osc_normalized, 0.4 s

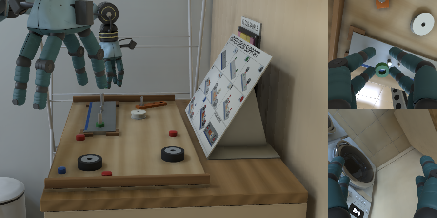R 569 -20 305, 0 0 -100, 0 100 0, 112, tips 19 -66 131, 19 66 131, -19 66 131, -19 -66 131. L 126 705 109, 4 4 -100, 82 -57 1, 19, tips 19 18 131, 19 -18 131, -19 -19 131, -19 19 132. Base. Camera 1022 -523 473, -47 83 -29, 87 50 1

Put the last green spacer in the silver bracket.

[-0.002, -0.001, -0.001, 0.000, 0.000, 0.000, -1.00, 0.000, 0.000, 0.000, 0.000, 0.000, 0.000, 0.000, 0.000, 0.000, 0.000, 0.000, 0.000, -0.126, 0.088, 0.002, 0.000, 0.000, 0.000, 0.65, 0.000, 0.000, 0.000, 0.000, 0.000, 0.000, 0.000, 0.006, -0.001, 0.000, 0.000, 0.000, 0.000, 0.000, 0.000]
